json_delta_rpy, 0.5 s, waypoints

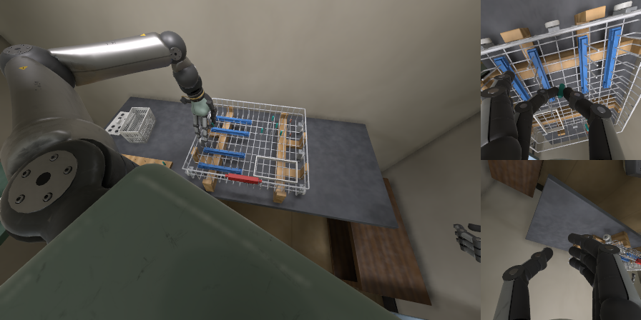R 494 -450 267, 46 45 -77, -81 57 -16, 25, tips 0 -22 145, 23 20 147, 0 21 146, -23 20 147. L 477 419 219, 16 -13 -98, 98 10 15, 4, tips 0 12 145, 23 -78 145, 0 -10 146, -23 -87 141. Base. Camera 111 37 733, 45 28 -85, 54 -84 0

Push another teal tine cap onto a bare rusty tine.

{"right": {"position": {"x": 0.4, "y": -0.5, "z": -0.1}, "rotation": {"roll": 0.1, "pitch": 0.0, "yaw": 0.0}, "thumb": {"thumb_x": 0.0, "thumb_y": 0.1, "thumb_z": 0.1}, "index": {"index_x": 0.0, "index_y": 0.8, "index_z": -0.1}, "middle": {"middle_x": 0.0, "middle_y": -0.2, "middle_z": 0.1}, "ring": {"ring_x": 0.0, "ring_y": 0.1, "ring_z": 0.1}}, "left": {"position": {"x": 116.2, "y": -166.9, "z": -3.2}, "rotation": {"roll": -5.7, "pitch": 4.3, "yaw": 16.3}, "grip": 0.00, "thumb": {"thumb_x": 0.0, "thumb_y": -8.7, "thumb_z": -3.6}, "index": {"index_x": 0.0, "index_y": 0.2, "index_z": 0.1}, "middle": {"middle_x": 0.0, "middle_y": 12.1, "middle_z": -5.3}, "ring": {"ring_x": 0.0, "ring_y": 0.1, "ring_z": 0.1}}, "base": {"forward": -0.1, "left": 0.0, "turn_left": 0.0}}
